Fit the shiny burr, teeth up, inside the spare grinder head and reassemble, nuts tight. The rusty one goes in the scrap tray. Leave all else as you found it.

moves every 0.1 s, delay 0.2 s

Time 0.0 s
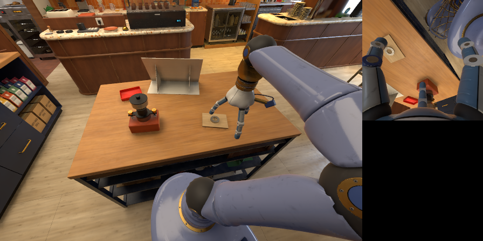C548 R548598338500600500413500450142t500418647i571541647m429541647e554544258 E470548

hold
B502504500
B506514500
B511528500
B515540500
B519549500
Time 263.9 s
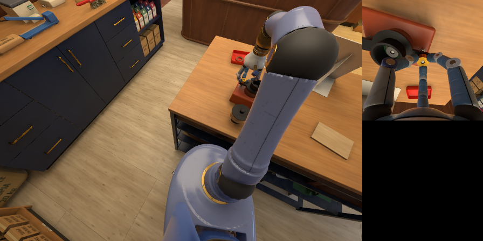C562 R579624374500600500438500579019t500482646i516509646m486510646e550541301 E508562

R501499499500554500500i484492491m513488492e489502505
R501499499500554500500
R501499499500551500500
R501499500500532500500
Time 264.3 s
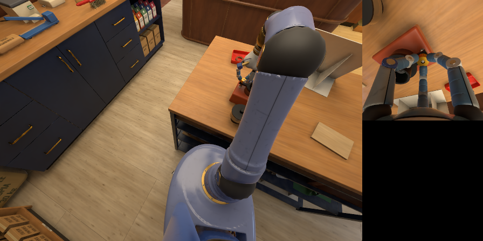C562 R579624374500600500514500599019t500482646i516508646m486510646e546541302 E508562

R501499500500512500500
hold
hold
R500499499500497500500t500506498i491496496m506495497
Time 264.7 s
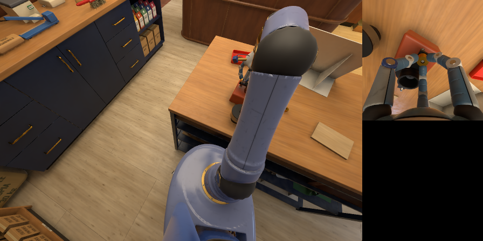C562 R579624374500600500550500586019t500482646i516508646m486509646e544542303 E508562

R500499499500493500500t500501500i499500500m500500501
R500499500500486500500t500499500i501500500m499500500
R500500500500477500500t500498500i501500500m499500500
R500500500500464500500t500498499i502500499m499501499
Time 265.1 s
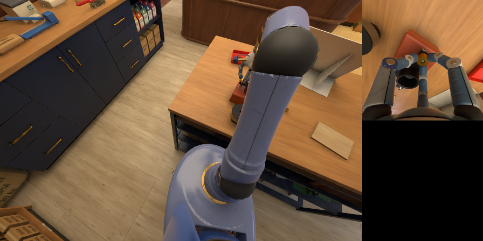C562 R579624374500600500544500590022t500481647i517510647m485510647e544542303 E508562

R499500499500454500500t500498499m498501499
R500499499500449500500t500499500
R500500500501447500500i501500500
R500500501501447500500
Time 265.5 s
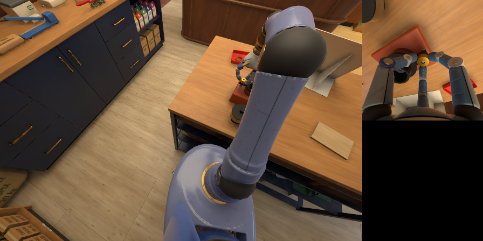C562 R579624374500600500480500598026t500478646i519510646m483510646e547541302 E508562

R499500500500447500500i501501500m499501500
R499500500500447500500t500499500m498501501
R499500500500448500500
R500499500500448500500
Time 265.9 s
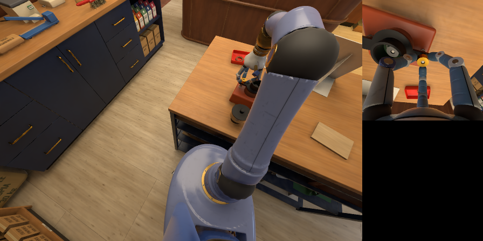C562 R579624374500600500422500563027t500478646i520510646m482511646e550541301 E508562

R500500500500447500500i500501500
R500500500501447500500
R499500500501448500500
R499499499500448500500m499500500e504499498
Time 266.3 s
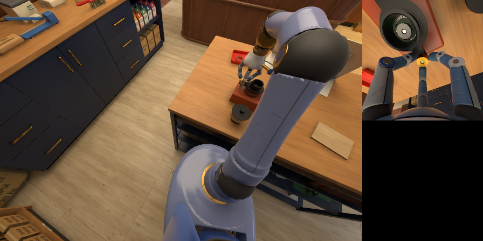C562 R579624374500600500401500490029t500477646i520511646m481511646e554541300 E508562

R499500499500451500500
R500500500501469500500
hold
R500499500500499500500
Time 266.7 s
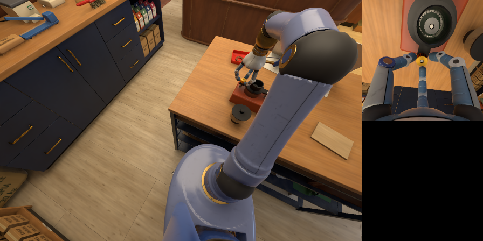C562 R578625374500600500434500425030t500477646i520512646m480511646e556541298 E508562

hold
R500500500
Rt500502500i498499500m502499500
R500500500500501500500t500504500i496498500m504498500
R500500500500503500500t500504500
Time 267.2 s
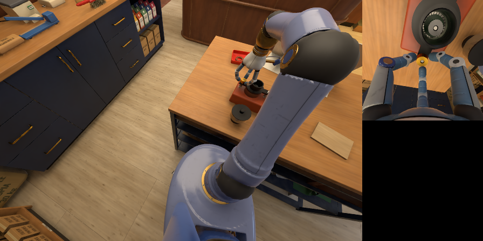C562 R578625374500600500435500424030t500478646i520511646m480511646e556541298 E508562

R500500500500504500500t500504500i496498500m504498500
R500500500500504500500t500499500i496498500m504498500
R500500500500507500500t500502499i498499499m502499499
R500500500500513500500t500507497i492495496m508495496
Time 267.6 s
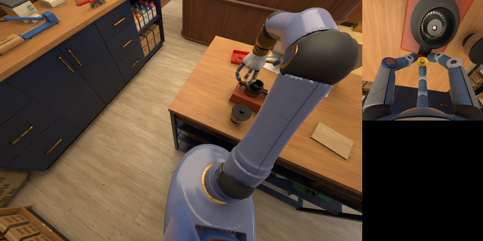C562 R578625374500600500432500427022t500481647i517510647m484509647e556541298 E508562

R500500500500529500500t500513494i486492492m513492492
R500500500499545500500t500513494i484492491m515491491
R500500499499552500500
R501499499500554500500m514491492
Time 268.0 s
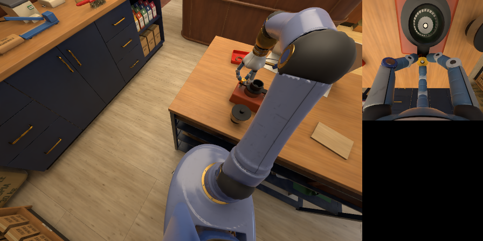C562 R578625374500600500408500461019t500482646i515508646m486509646e555541299 E508562

R501499499500554500500
R501499499500554500500
R500499499499554500500
R500499499499554500500
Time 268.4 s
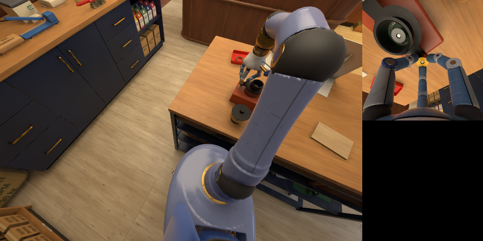C562 R579625374500600500404500529019t500482646i515509646m485509646e552541300 E508562

R501499499500554500500
R501499499500555500500
R501499499500555500500
R501499499500554500500e489502505
